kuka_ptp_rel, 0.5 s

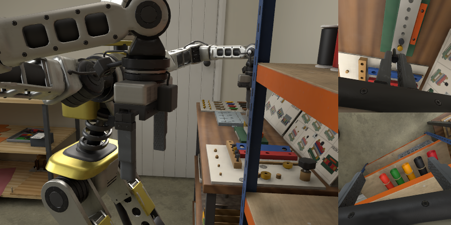R joints 28 103 -7 121 -69 102 -151, 291 -391 221, 0 0 -100, 0 100 0, 110. L joints 123 76 -117 103 -81 93 128, 399 399 149, 1 -1 -100, 98 22 0, 11. Torso joints 343. Base. Camera 464 -788 399, -31 92 -24, 94 33 2

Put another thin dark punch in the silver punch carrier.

L: PTP_REL {A1 -2.68, A2 1.15, A3 -0.46, A4 -3.63, A5 -1.76, A6 -2.21, A7 -2.48}
L: GRIP(0.5)
